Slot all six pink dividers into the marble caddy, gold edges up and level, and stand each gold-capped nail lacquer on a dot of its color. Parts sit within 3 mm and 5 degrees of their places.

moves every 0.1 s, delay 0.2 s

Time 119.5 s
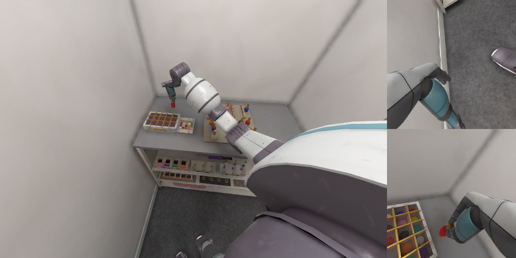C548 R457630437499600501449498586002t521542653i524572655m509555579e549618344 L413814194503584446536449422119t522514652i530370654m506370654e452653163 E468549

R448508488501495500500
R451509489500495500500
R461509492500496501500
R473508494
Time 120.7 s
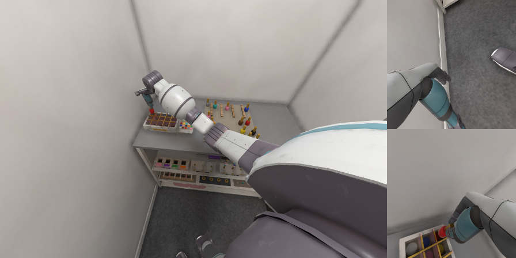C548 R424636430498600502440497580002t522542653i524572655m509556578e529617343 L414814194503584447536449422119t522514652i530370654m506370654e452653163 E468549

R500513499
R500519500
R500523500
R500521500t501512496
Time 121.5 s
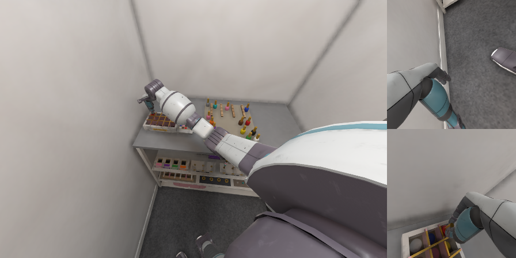C548 R424648429498600502440497580003t523542653i524572655m509556578e530621340 L413814194503584447536449422119t522514652i530370654m506370654e452653163 E468549

hold
hold
Rt500509498i501490497
Rt500503499i500497499
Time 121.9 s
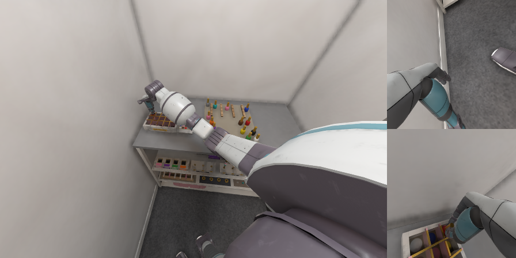C548 R424648429498600502440497580003t523541653i524572655m509556578e530621340 L413814194503584447536449422119t522514652i530370654m506370654e452653163 E468549

Rt500499500i500501500
hold
Rt500499500i500501500
Ri500501500
R500495500t500497500i499503500
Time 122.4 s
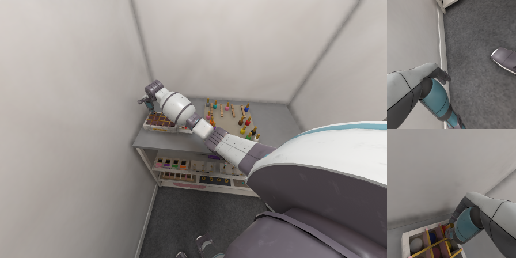C548 R424648429498600502440497580006t523539653i524574655m509556578e530621340 L414814194503584446536449422119t522514652i530370654m506370654e452653163 E468549

R500490500t500493500i499509500m500498503
R500482500t500490500i499510500m500500505
R503477500t499493500m500500508
R515477502500501500500t499498500m500498507
R531482504500503499500t499500500m500500504
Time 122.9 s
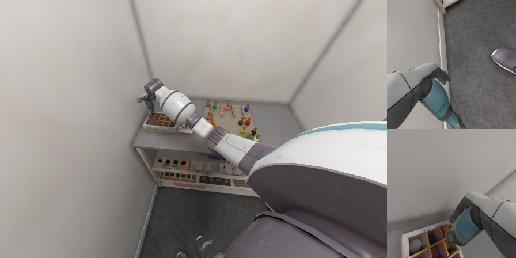C548 R424643429498600502440497580017t522532653i523583655m509555582e530619341 L414814194503584447536449422119t522514652i530370654m506370654e452653163 E468549

R546488506499504499500m500498505
R553490507499504500500m500499504
R557493507500505500500m500499504
R557496507500505500500m500501502
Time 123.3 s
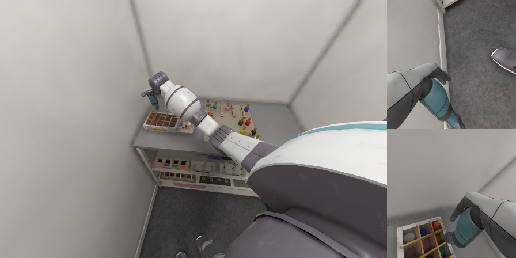C548 R438636431499600502443498582019t521531653i523585655m509554589e542620342 L414814194503584447536449422119t522514652i530370654m506370654e452653163 E468549

R557496507499505500500m500501502
R557497507499505499500
R557498508499505499500
R557499508499504500500
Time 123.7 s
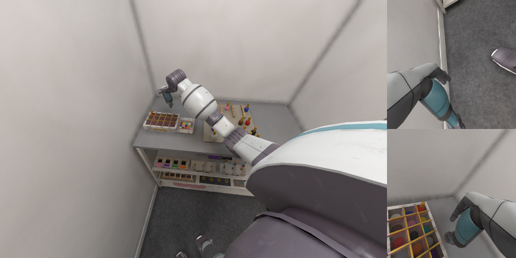C548 R463634434498600502450497586019t521531653i523585655m509554592e559622340 L414814194503584447536449422119t522514652i530370654m506370654e452653163 E468549

R557499507499504500500
R556499507500505499500
R556500507500505499500
R556500507499505500500
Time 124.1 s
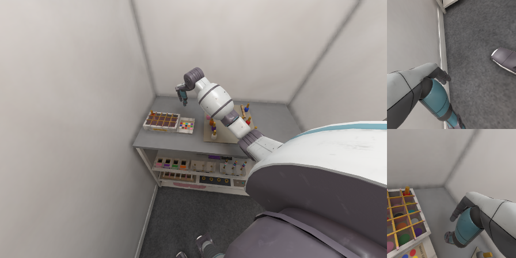C548 R487633436498600502455498589019t521531653i523585655m509554593e575622336 L413814194503584447536449422119t522514652i530370654m506370654e452653163 E468549

R557500507499505500500e538492490
R557501507500505499500
R557501507500505499500
R557502507499504500500
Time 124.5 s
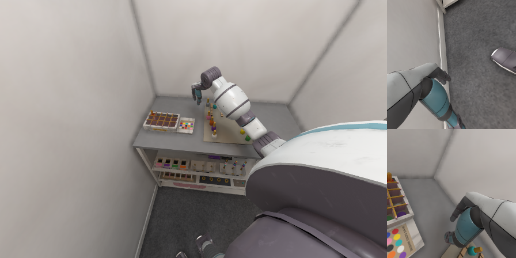C548 R511634439499600501462498593019t521531653i523585655m509554593e591619331 L413814195503584447536449422119t522514652i530370654m506370654e452653164 E468549

R557501508499504500500
R557501508500505499500
R557502507500505499500
R556503507500505500500
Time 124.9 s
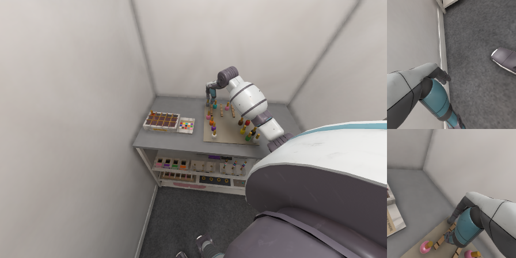C548 R535634442499600501468499595019t521531653i523585655m509554593e604616326 L413814195503584447536449422119t522514652i530370654m506370654e452653164 E468549

R556503507500505500500
R557504507500505499500
R556504507500505499500
R556505507499505500500
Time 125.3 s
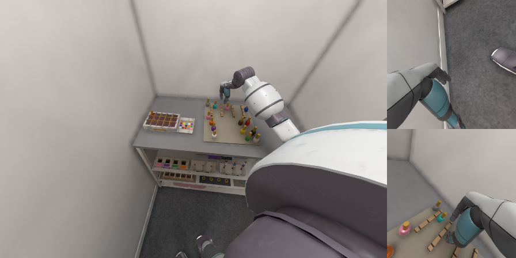C548 R559635445499600501475499597019t521531653i523585655m509554593e615612320 L413814195503584447536449422119t522514652i530370654m506370654e452653164 E468549

R556506507499505500500
R556506507500505499500
R555508506500504499500
R551510506500504499500
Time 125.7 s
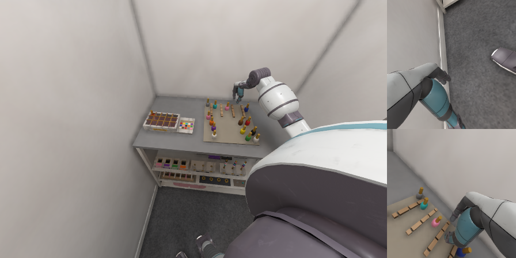C548 R583638448499600500482500598019t521531653i523585655m509554593e622609316 L413814195503584447536449422119t522514652i530370654m506370654e452653164 E468549

R540513505500504499500
R527513504
R513509501
hold
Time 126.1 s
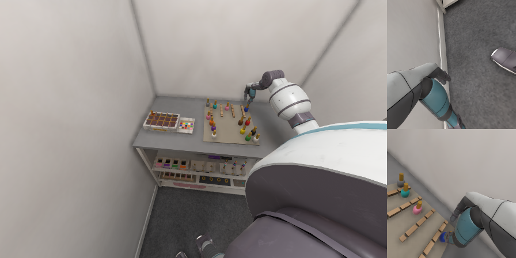C548 R602642450500600500488500599019t521531653i523585655m509554593e625607314 L413814195503584447536449422119t522514652i530370654m506370654e451653164 E468549

hold
R499500500500501500500
hold
hold
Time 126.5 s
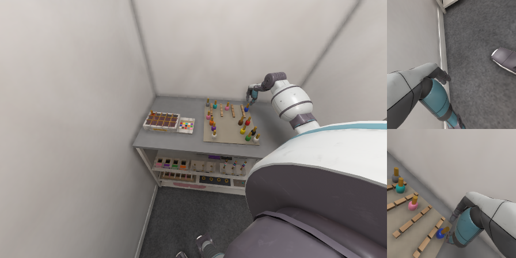C548 R604644450500600500488500599019t521531653i523585655m509554593e625607314 L413814195503584447536449422119t522514652i530370654m506370654e452653164 E468549

R501508501t500502500i500496500
R502516500t500505500i501493500
R501517500t500505500i501493500
R500511500t500505500i501493500
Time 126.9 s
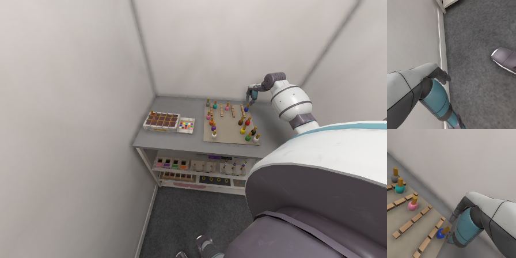C548 R605646451500600500488500599017t521531653i523583655m509554593e624608314 L413814195503584447536449422119t522514652i530370654m506370654e452653164 E468549

R500507500t500504500i501493500
Rt500504500i501493500
R500502500t500504500i501493500
Rt500504500i501493500
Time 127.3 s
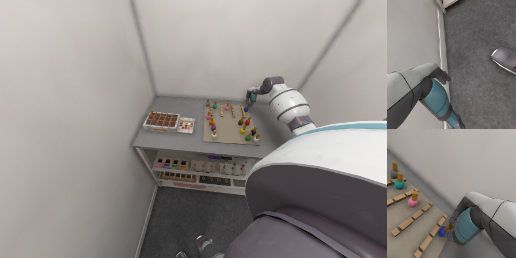C548 R605650450500600500488500599007t522537653i524574656m509554593e624609313 L413814195503584447536449422119t522514652i530370654m506370654e452653164 E468549

Rt500502499i500496498
Rt501507498i501492497m500500498
R500500500t501512496i502488495m500499496
R500497500t501514496i502487495
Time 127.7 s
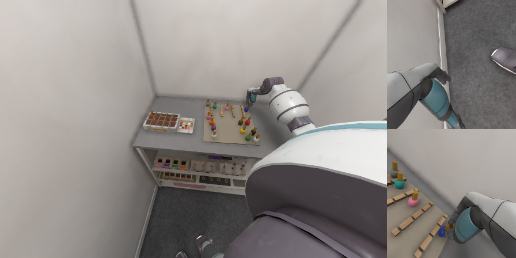C548 R605650450500600500488500599004t521538653i524570656m509554593e624609313 L413814195503584447536449422119t522514652i530370654m506370654e452653164 E468549

R500493500i502486495m500500496
R499489500m500500496
R493484499500499500500m500500496
R484480497500498500500m500500496
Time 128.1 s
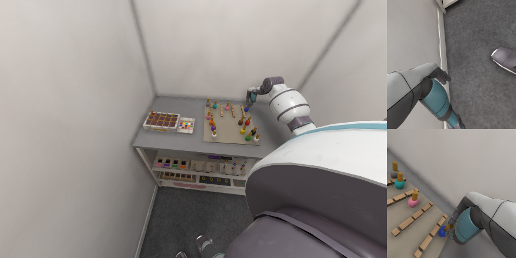C548 R605649450500600500488500599002t521540653i524570655m509553588e624609313 L413814195503584447536449422119t522514652i530370654m506370654e452653164 E468549

R470478495500497500500
R457480492500497500500m500500496
R448483491500496500500
R446487491500495500500
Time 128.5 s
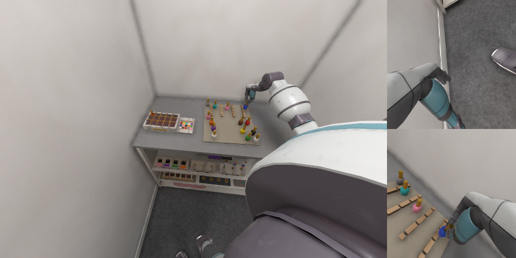C548 R596641449500600500485500599002t521540653i524570655m509554583e624608315 L413814195503584447536449422119t522514652i530370654m506370654e451653164 E468549

R446489491500495501500m500501498
R445491490500496501500
R445492490500496501500
R445493490500495500500m500502499e480509511
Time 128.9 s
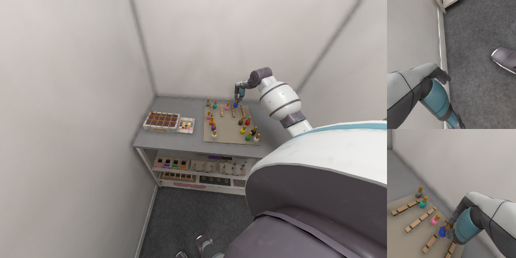C548 R573635445500600501479499598002t521540653i524570655m509554580e619610318 L413814195503584446536449422119t522514652i530370654m506370654e452653164 E468549

R445494490500495501500
R444495490500495501500
R445495491500495500500
R445496491500495500500
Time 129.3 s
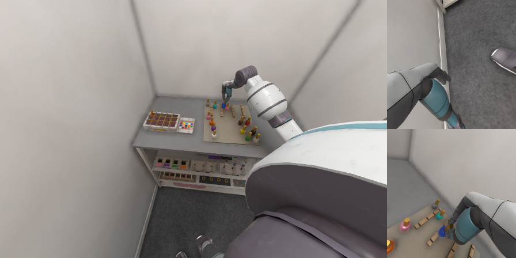C548 R550633441500600501473499596003t521540653i524570655m509556579e611614323 L413814195503584446536449422119t522514652i530370654m506370654e452653164 E468549

R445496491500495501500
R445497490500495501500
R445497490500496501500
R444498490500496501500
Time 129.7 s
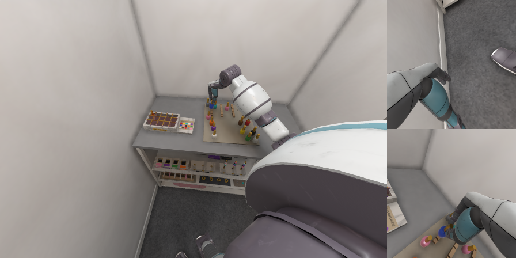C548 R526631437500600501466499594003t521540653i524570655m509556579e599617328 L413814195503584446536449422119t522514652i530370654m506370654e452653164 E468549

R444498490500495500500
R445498490500495500500
R445498490500495501500
R445499490500495501500
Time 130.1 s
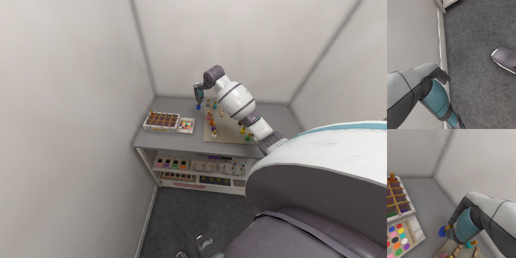C548 R502630433500600501460499591003t521540653i524570655m509556579e585620334 L413814195503584446536449422119t522514652i530370654m506370654e452653164 E468549

R445500490500495500500
R445500491501496500500
R444501490501496501500
R444501490500495501500
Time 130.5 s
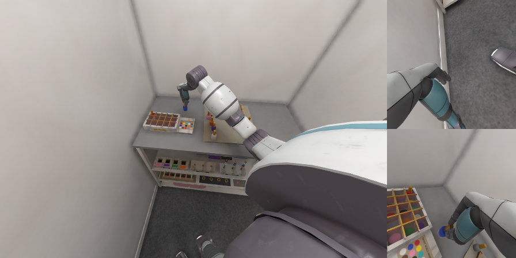C548 R479629429499600501453499588003t521540653i524570655m509556579e569621338 L413814195503584446536449422119t522514652i530370654m506370654e452653164 E468549

R445502490500495500500
R445502491501495500500
R445504490501495501500
R445504490501496501500
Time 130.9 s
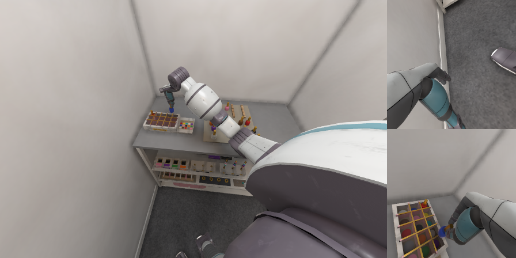C548 R455630425499600501448498585003t521540653i524570655m509556579e553621341 L413814195503584446536449422119t522514652i530370654m506370654e452653164 E468549

R446506490500496501500
R449508491500496500500
R461511493501497500500
R474511495501498501500
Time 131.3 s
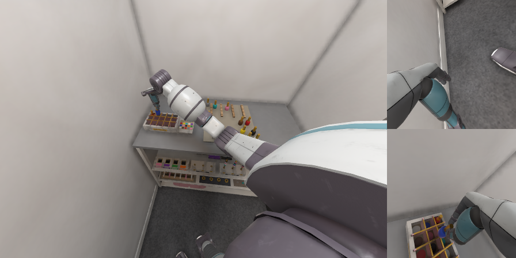C548 R432632421498600501442498582003t521540653i524570655m509556579e536620342 L413814195503584446536449422119t522514652i530370654m506370654e452653164 E468549

R489508497
R497502499500499501500
hold
hold
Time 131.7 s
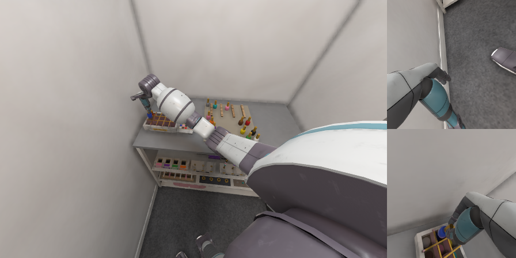C548 R422636420498600502440497580003t521540653i524570655m509556579e531621341 L414814194503584446536449422119t522514652i530370654m506370654e452653164 E468549

R500508500
R500516500500500499500
R501523500
R500523500
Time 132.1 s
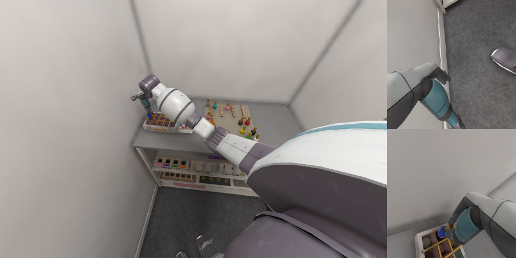C548 R422638420498600502440497580003t521540653i524570655m509556579e531621340 L413814195503584447536449422119t522514652i530370654m506370654e452653164 E468549

R500520500
R500514500
R500507500
R500504500
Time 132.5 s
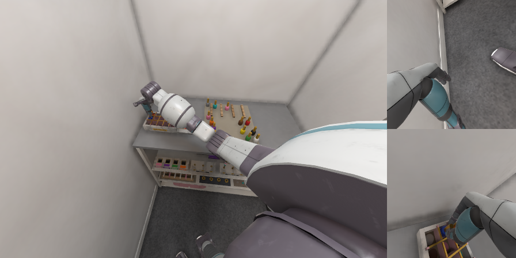C548 R422647420499600502440498580003t521540653i524570655m509556579e532624338 L413814194503584446536449422119t522514652i530370654m506370654e452653164 E468549

hold
hold
Rt501510498i501490497
Rt500503499i500497499
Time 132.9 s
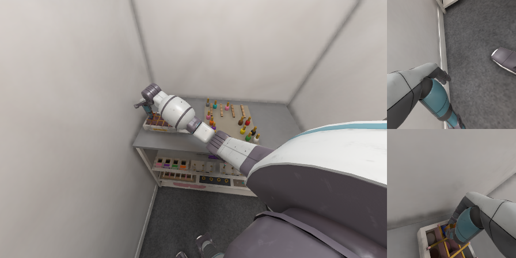C548 R422648420499600502440498580003t521540653i524570655m509556579e532624337 L413814195503584447536449422119t522514652i530370654m506370654e452653164 E468549

Rt500499500i500500499
Ri500500499
Rt500499500i500501500
Rt500499500
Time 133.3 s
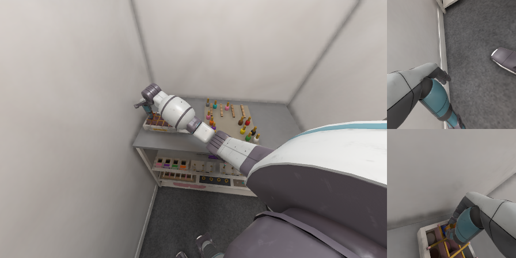C548 R422648420499600502440498580005t521538653i524572655m509556579e532624337 L413814195503584446536449422119t522514652i530370654m506370654e452653164 E468549

R500495500t500497500i499503500
R500490500t500493500i499508500m500498503
R500482500t500490500i498513499m500499504
R503477499499501500500t501493500i499510500m500499509
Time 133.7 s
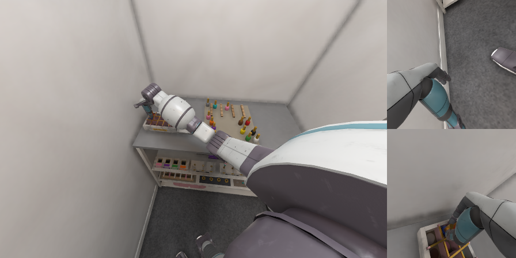C548 R422646420499600502440498580010t521536653i524575655m509556579e532624338 L413814195503584447536449422119t522514652i530370654m506370654e452653164 E468549

R514476496499502500500t500497500m500501506
R527479492500504499500t500501500m500500504
R541486487500505499500t500502500m500500503
R549489484499506500500m500500503
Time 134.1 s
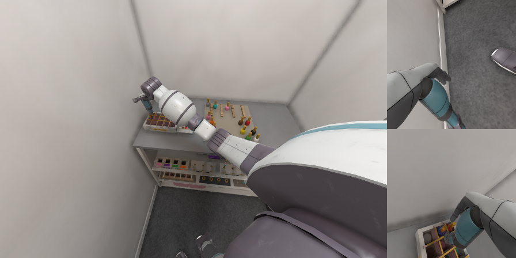C548 R428637418499600502442498582021t521529653i523585655m509555587e536623339 L414814195503584447536449422119t522514652i530370654m506370654e452653164 E468549

R553493483499507500500e544511491
R553495483499508500500m499500503
R553498483499507499500
R554499483499507499500m500500502
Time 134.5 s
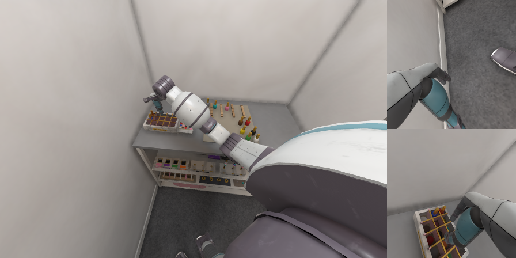C548 R449634411498600501451498587019t522531653i523585655m509555590e553628334 L413814194503584446536449422119t522514652i530370654m506370654e452653164 E468549

R554500483499507499500
R554501483499508499500m500500501
R554501483499508499500
R554502483499507499500
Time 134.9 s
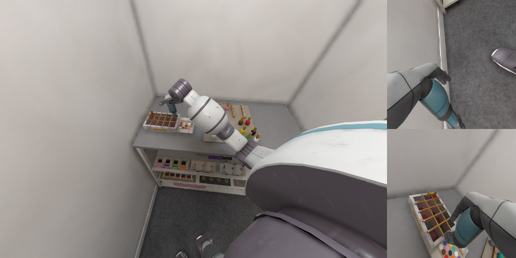C548 R472633403499600501460498592019t522531653i523585655m509555592e571631327 L413814194503584447536449422119t522514652i530370654m506370654e452653164 E468549

R554503483499507499500
R554504483499507499500
R553505483499507499500
R553506483499507499500
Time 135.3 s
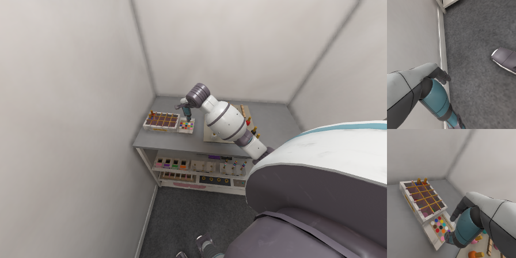C548 R495634396499600501470499595019t522531653i523585655m508555593e590632316 L413814194503584447536449422119t522514652i530370654m506370654e452653163 E468549

R553507483499508499500
R553508483499508500500
R552510483499507500500
R548513484499506499500
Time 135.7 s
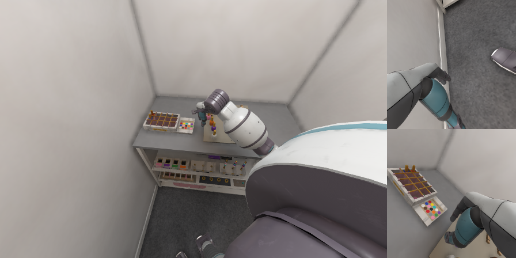C548 R517637389499600500481500598019t522531653i523585655m508555593e607631302 L413814194503584447536449422119t522514652i530370654m506370654e452653163 E468549

R536515488500505499500
R523515493500503499500
R511510497
hold
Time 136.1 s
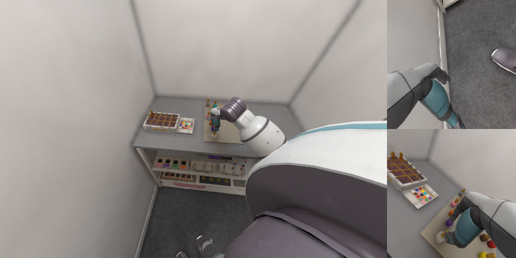C548 R532642383499600500487500599019t522531653i523585655m508555593e618629287 L413814195503584447536449422119t522514652i530370654m506370654e451653164 E468549

hold
hold
R499510499t500501500i500498500
R498519498t500504500i500494500e499503492
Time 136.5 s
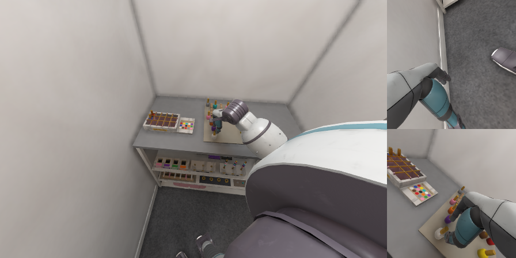C548 R534643383500600500488500599019t522531653i523585655m508555593e619629286 L413814194503584446536449422119t522514652i530370654m506370654e452653163 E468549

R498519499e500503492
R499511500t500504500i501494500e500501495
R500507500t500503500i501494500e500501497
R500504500t500503500i501494500e500501498
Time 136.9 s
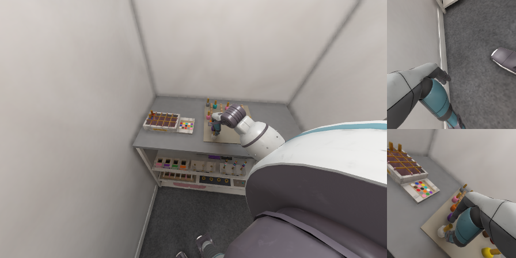C548 R533650383500600500488500599012t522535653i523579655m508555593e618630284 L413814194503584446536449422119t522514652i530370654m506370654e452653164 E468549

Rt499503500i500494500e500501499
Rt499504500i500494500
Rt500504500i501494500
Rt500501500i500497499
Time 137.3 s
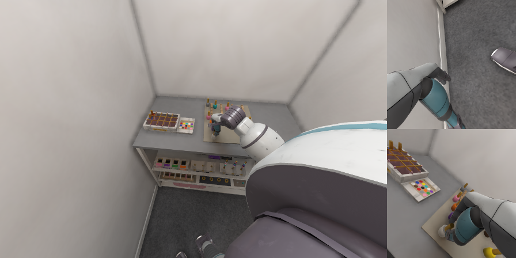C548 R533651383500600500488500599005t521538653i524573655m508555593e618630283 L413814195503584447536449422119t522514652i530370654m506370654e452653163 E468549

R500499500t501504499i501495498m500500499
R500498500t501509497i501491496m500500496
R500494500t502513496i502487495
R499490500i502488496m500500496
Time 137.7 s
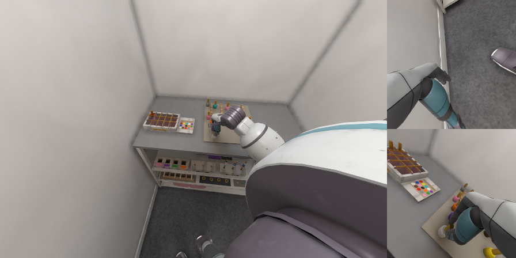C548 R533650383500600500488500599004t521539653i524570655m508555591e619630283 L414814194503584446536449422119t522514652i530370654m506370654e452653163 E468549

R492485502m500500496
R482483504500498500500m500500496
R467483508500495500500i502488496m500500496
R455485511500494500500
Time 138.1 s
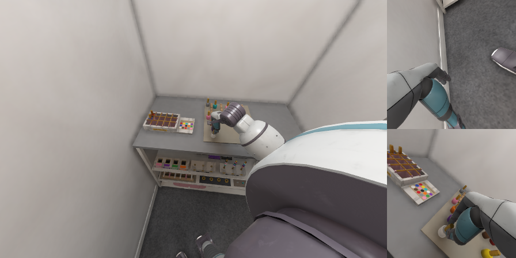C548 R529645383500600500487500599003t521540653i524570655m508555586e616630288 L413814194503584447536449422119t522514652i530370654m506370654e452653164 E468549

R448487512500493500500m500500496
R446490512500493500500
R446491512500493501500m500500496
R446492512501493501500
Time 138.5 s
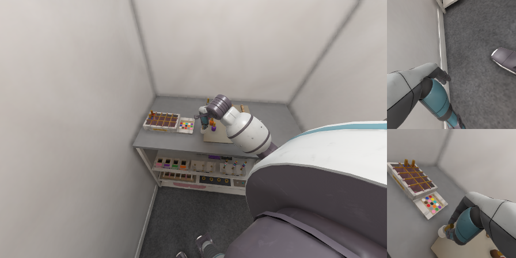C548 R509639388500600500477500597003t521540653i524570655m508555582e602632304 L414814194503584446536449422119t522514652i530370654m506370654e452653163 E468549

R446492512501492501500
R446493512501492501500
R446495513500493501500m500501499
R445496513500493501500
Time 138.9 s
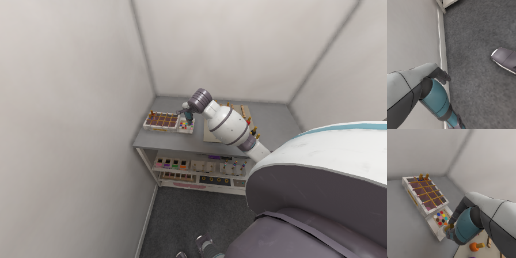C548 R486636394500600501466499594003t521540653i524570655m508555579e584634317 L414814194503584446536449422119t522514652i530370654m506370654e452653163 E468549

R445496512501492501500
R446496512501492501500
R446497512501493501500
R446497512501493501500
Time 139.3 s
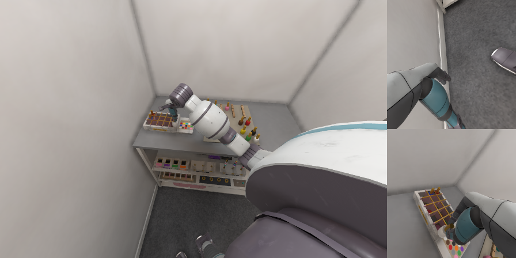C548 R463635399500600501456499590003t521540653i524570655m508556579e565632327 L414814194503584446536449422119t522514652i530370654m506370654e452653163 E468549

R446498512501493501500
R446499513501493501500
R447501512501493501500
R450502512501493501500
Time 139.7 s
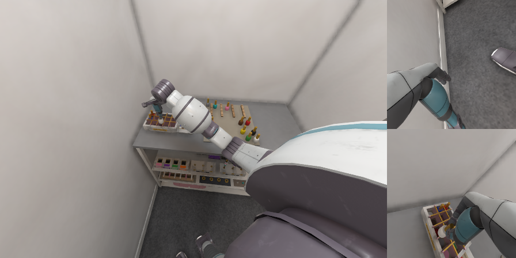C548 R440634405500600501447499585003t521540653i524570655m508556579e546628334 L414814194503584446536449422119t522514652i530370654m506370654e452653163 E468549

R460504509501494501500
R473505506500496501500
R487505503
hold
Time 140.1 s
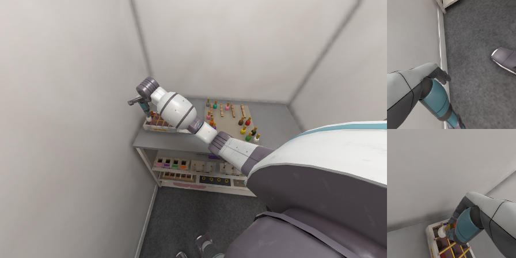C548 R423635409500600501440499580003t521540653i524570655m508556579e533624337 L414814194503584446536449422119t522514652i530370654m506370654e452653163 E468549

hold
R501500500501500501500
R500500500
hold
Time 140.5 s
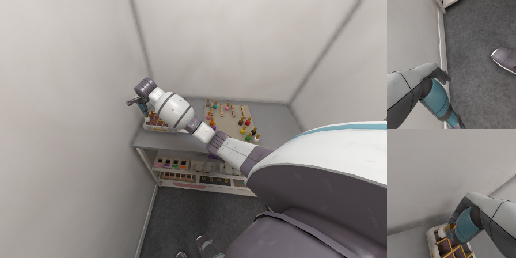C548 R421635409499600502440498580003t521540653i524570655m508556579e532624337 L413814194503584447536449422119t522514652i530370654m506370654e452653163 E468549

R500501500
R500509500499500499500
R499518500
R499524500499500499500
R500524500
